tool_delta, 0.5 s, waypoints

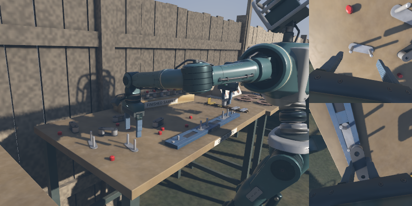R 453 318 1325, 2 100 0, -74 1 67, 30. L -79 340 859, 1 100 0, -52 0 85, 92. Base. Camera 417, 1 25 97, 100 -3 0

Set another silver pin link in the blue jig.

R499472508500501501471 L505501545500500498500 B500500500
